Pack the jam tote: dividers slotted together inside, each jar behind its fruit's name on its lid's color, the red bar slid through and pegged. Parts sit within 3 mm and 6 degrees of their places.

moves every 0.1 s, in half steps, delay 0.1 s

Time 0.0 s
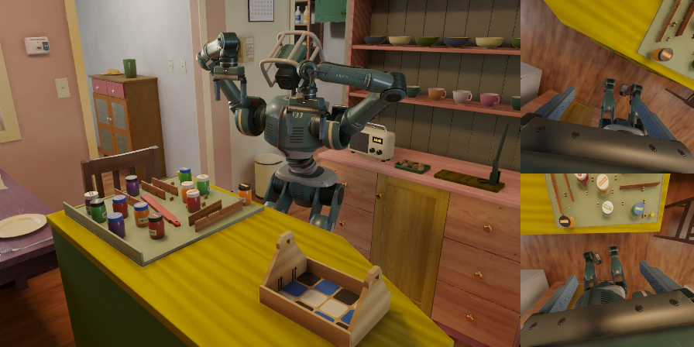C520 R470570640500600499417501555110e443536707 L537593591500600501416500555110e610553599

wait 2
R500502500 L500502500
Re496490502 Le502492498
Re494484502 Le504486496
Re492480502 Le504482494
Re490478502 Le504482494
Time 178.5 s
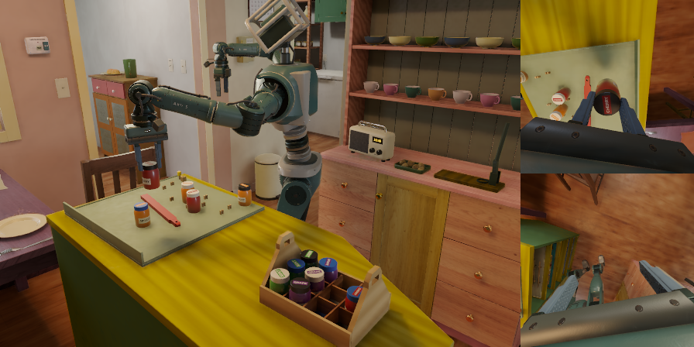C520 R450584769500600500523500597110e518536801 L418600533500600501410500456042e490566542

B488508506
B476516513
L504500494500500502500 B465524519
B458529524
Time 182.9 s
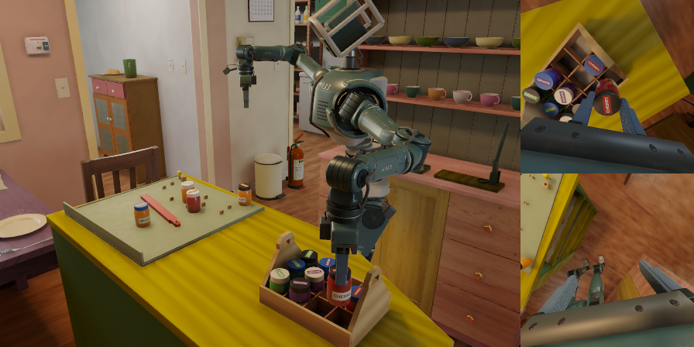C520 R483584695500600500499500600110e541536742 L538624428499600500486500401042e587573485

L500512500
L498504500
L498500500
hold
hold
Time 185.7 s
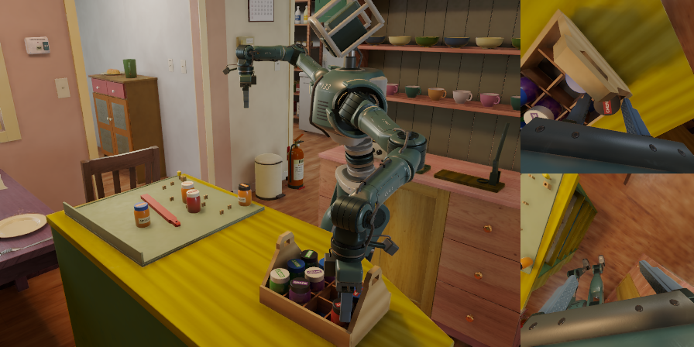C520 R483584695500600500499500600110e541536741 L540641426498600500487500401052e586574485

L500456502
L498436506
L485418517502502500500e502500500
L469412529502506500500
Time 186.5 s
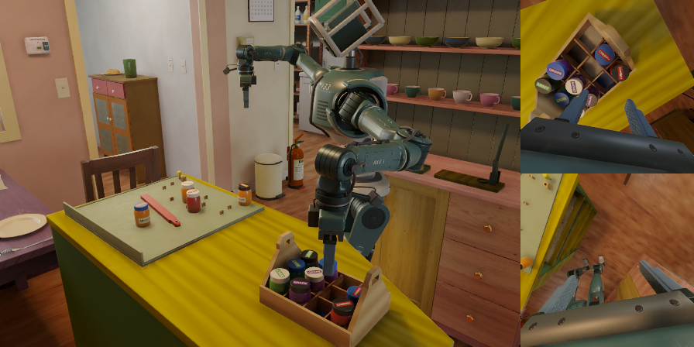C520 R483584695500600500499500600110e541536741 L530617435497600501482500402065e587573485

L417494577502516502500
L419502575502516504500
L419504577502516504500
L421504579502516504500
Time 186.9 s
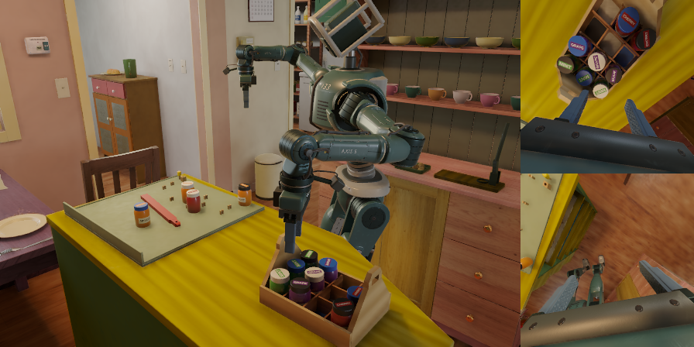C520 R483584695500600500499500600110e541536741 L514615451496600501471500404065e582570484

L421504581502516504500
L423504583502516504500
L423504583502516504500
L425504585502516504500
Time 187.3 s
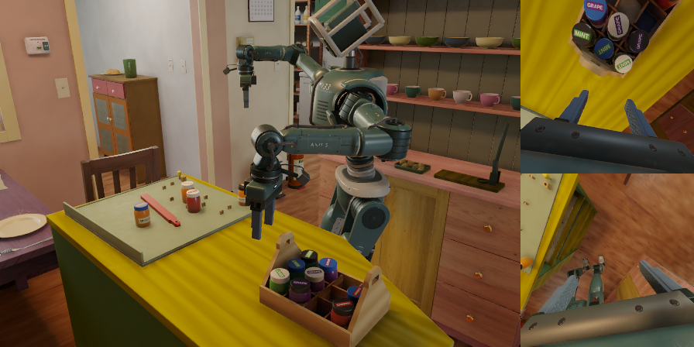C520 R483584695500600500499500600110e541536741 L495616470494600503458500409065e571565483

L427504587502518504500
L431504589502516504500e442474510
L433504591502516504500e436468512
L433502593500516504500e439474514
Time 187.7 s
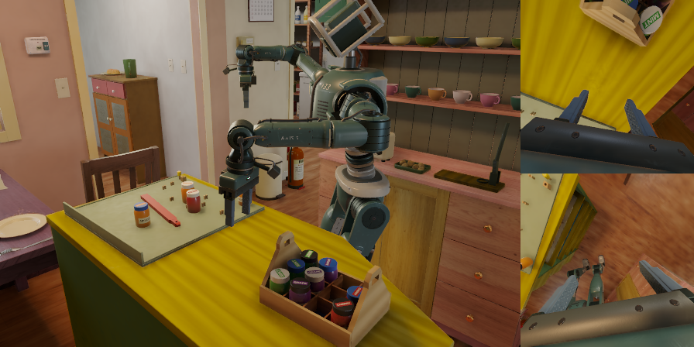C520 R483584695500600500499500600110e541536741 L483617486493600505449501414065e562561484

L437504592502516504500e437478518
L440506596502516504500
L442504596502516504500
L444504598502518502500
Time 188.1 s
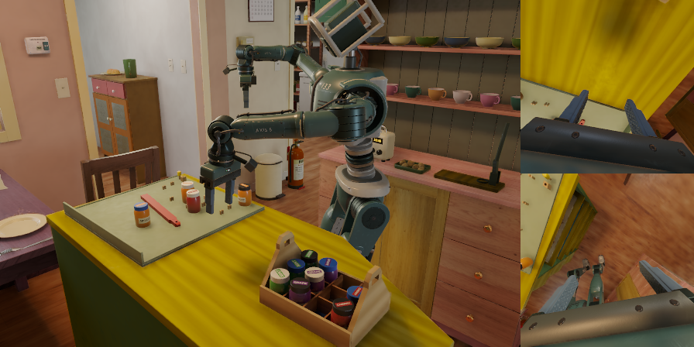C520 R483584695500600500499500600110e541536741 L469618506491599507440500420065e548555488

L446506598504516502500
L446506600504516504500e431486541
L450504602502516504500e434486545
L452502604502516504500e436488548
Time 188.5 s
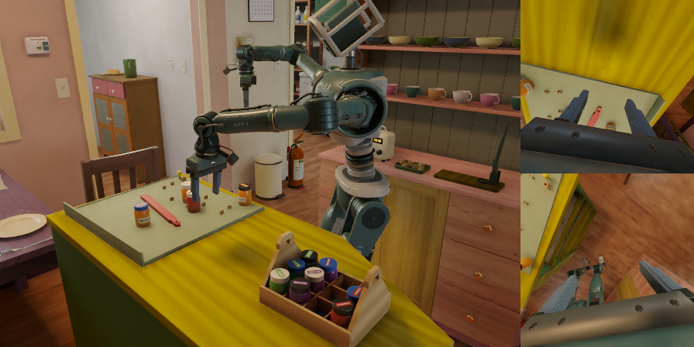C520 R483584695500600500499500600110e541536741 L458619526491599510431501428065e533553495

L456504606504516502500
L458506604504516502500
L460504606502516502500
L462504606502516504500
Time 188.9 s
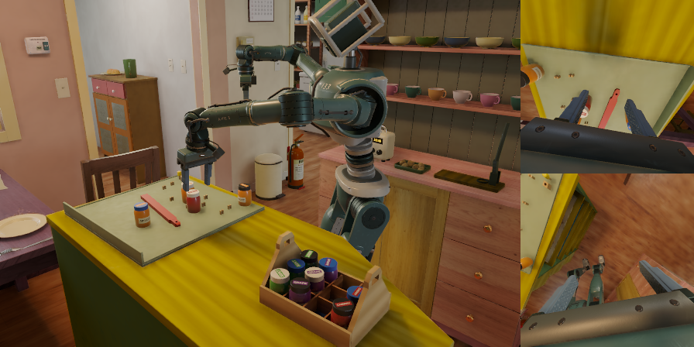C520 R483584695500600500499500600110e541536741 L447620550491599513422501438065e516552510

L464502607504516504500e447502568
L466506607504516502500e451500574
L468506605504516502500
L468512605502516502500
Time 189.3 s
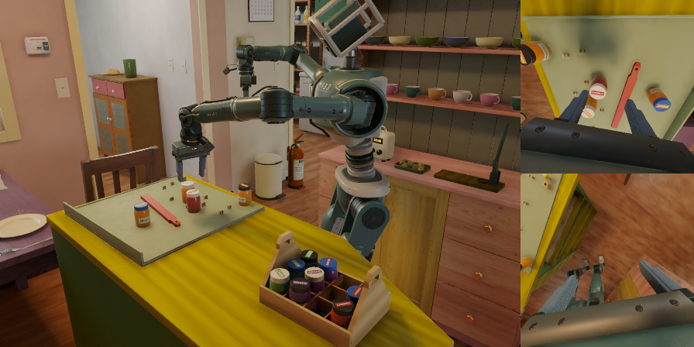C520 R483584695500600500499500600110e541536741 L440621573491598516415501447065e505553525

L470520603502512502500
L472530599502510502500
L477544577
L484552551
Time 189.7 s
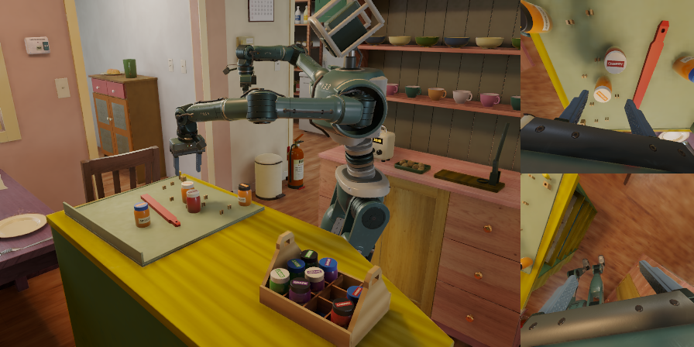C520 R483584695500600500499500600110e541536741 L434624591491598518411501454065e499557539

L491544524
L496528508
L500514500
L500506500500502500500
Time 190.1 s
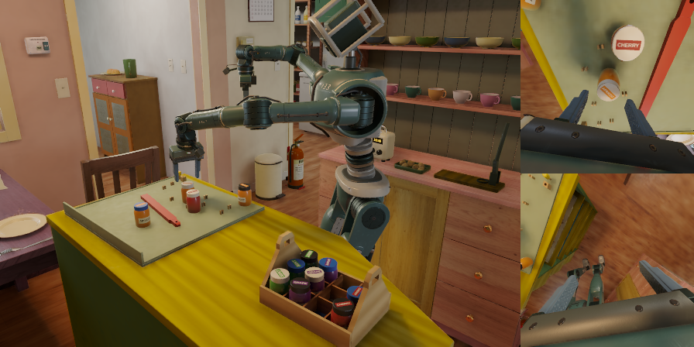C520 R483584695500600500499500600110e541536741 L432633598491598518411500455065e497563546

hold
L500500500
hold
hold
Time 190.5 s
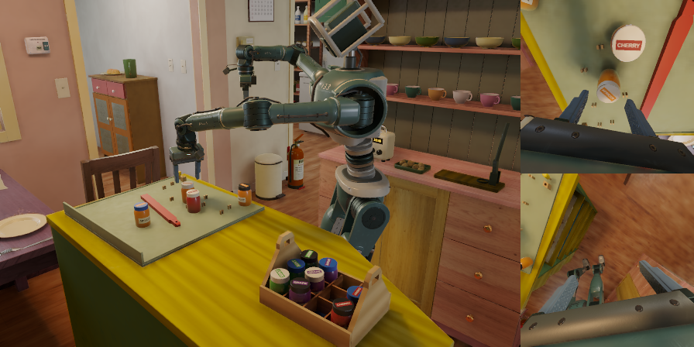C520 R483584695500600500499500600110e541536741 L432634599491598519410501456065e497564546

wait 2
L500506498502500502500
L500514498e500500496
L500524498
L498528500500498500490
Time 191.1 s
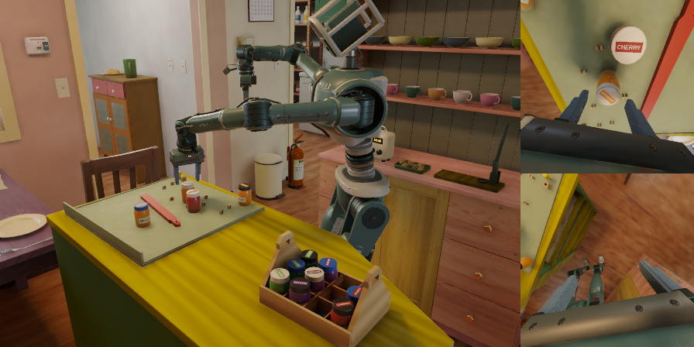C520 R483584694500600500499500600110e541536742 L432636598491598519410500456065e497564546

L500526500
L500518500500500500500
L500510500
hold
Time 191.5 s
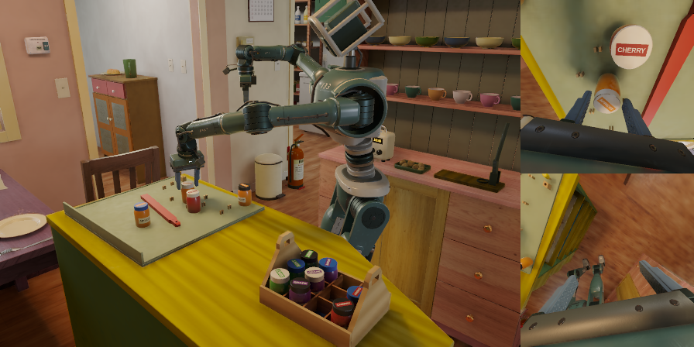C520 R483584695500600500499500600110e541536742 L432640598491598519411500455055e497567547

hold
L500500500500500500477
hold
hold
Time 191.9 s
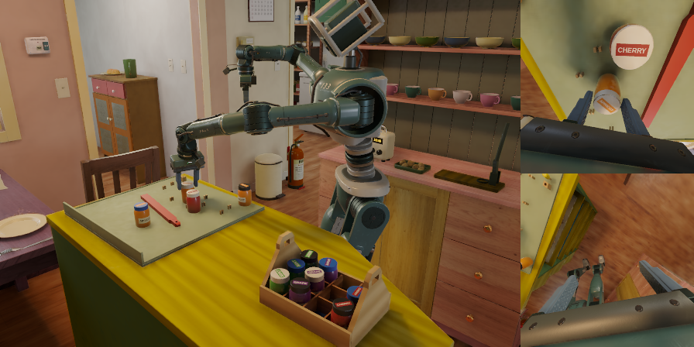C520 R483584695500600500499500600110e541536742 L432641598490598519411500455044e497567547

hold
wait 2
L500490500
L500476500
L500454498
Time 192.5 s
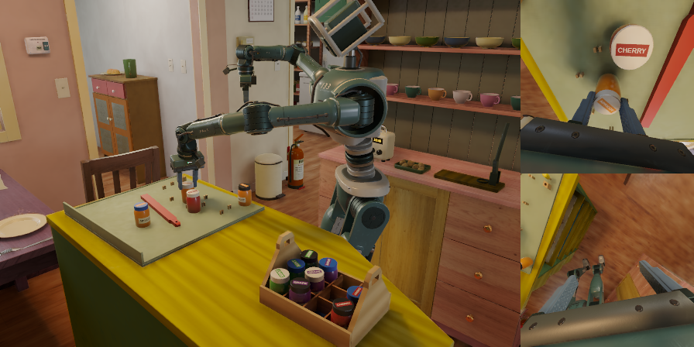C520 R483584695500600500499500600110e541536742 L432640598491598519411500455043e497567547

L502434496
L505414484500498500500
L511404470e513438463
L518408449500496500500e522440445
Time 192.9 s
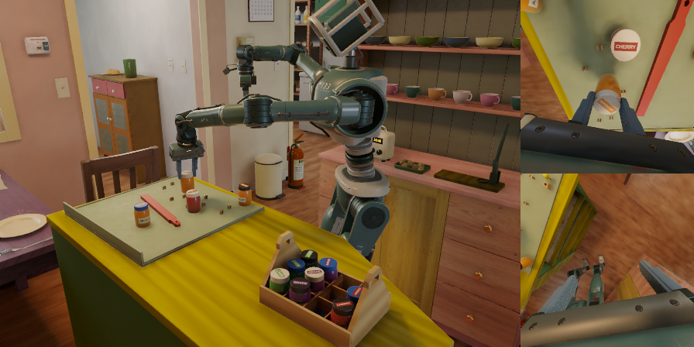C520 R483584695500600500499500600110e541536742 L432628597490598519411500455043e498560543

L525422433500494500500e529454431
L531444415500492500500e537464421
L534464405500494500500
L538478398500494498500
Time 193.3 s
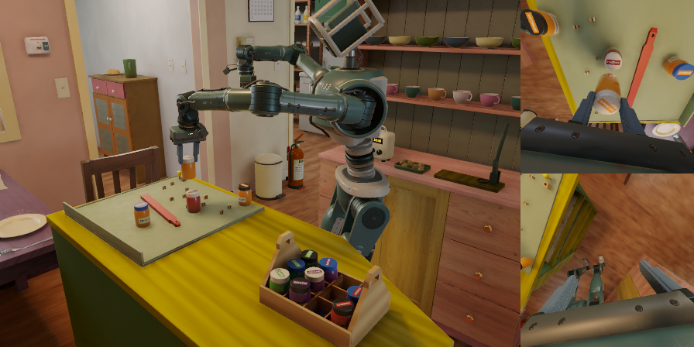C520 R483584695500600500499500600110e541536741 L437612584489598519413499451043e504550529

L540488398500492498500
L542492398500492500500
L542492398500492500500e565498425
L546492398498492500500e566498433
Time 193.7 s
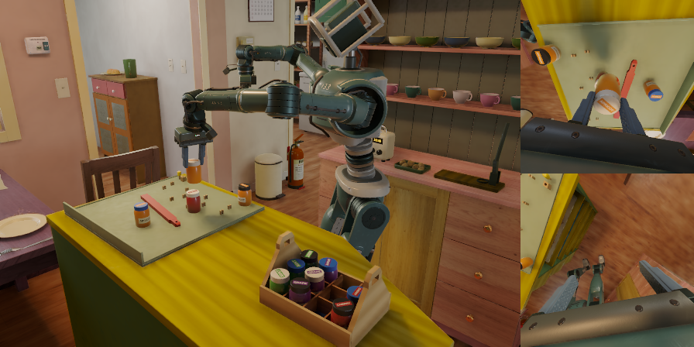C520 R483584695500600500499500600110e541536742 L446608563488598519415500447043e515548512

L546494400498494498500e568502439
L550494400500494498500e572508441
L550492402500492500500
L554492404500492500500
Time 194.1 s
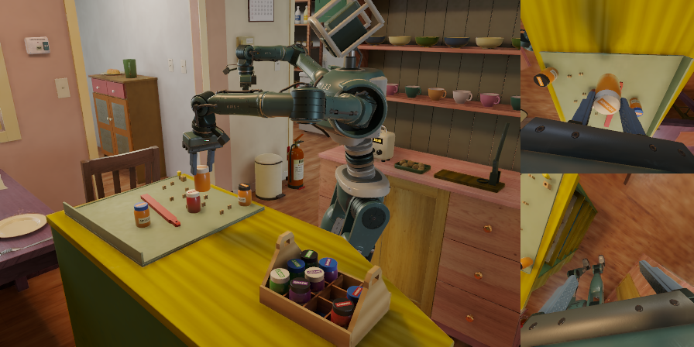C520 R483584695500600500499500600110e541536742 L456607542487598518418500443043e530549499

L556492406500492498500
L560490406500492498500
L561490408498494500500
L563492412498494500500
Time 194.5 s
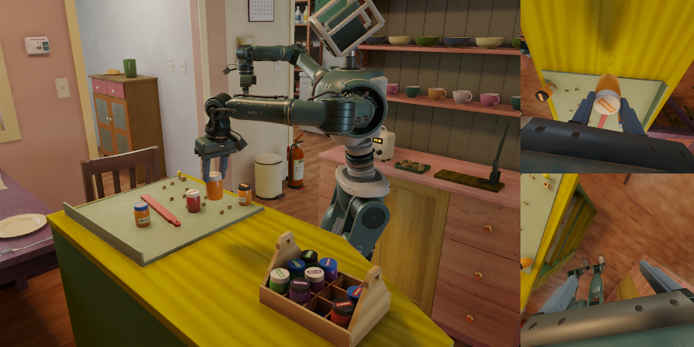C520 R483584695500600500499500600110e541536742 L469605520486598517422500437043e550555487

L565492411500492500500
L567492411500492498500
L569492413500492498500
L571492415500492498500
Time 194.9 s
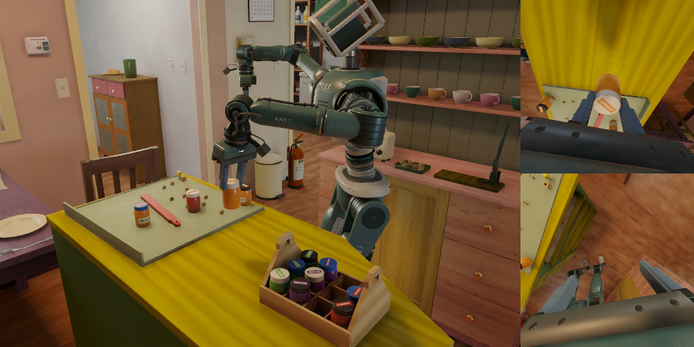C520 R483584695500600500499500600110e541536742 L482603502485598516425500434043e566561484

L573492417500492500500
L575492419500492500500
L577492419500492500500e558542506
L579494421500492498500
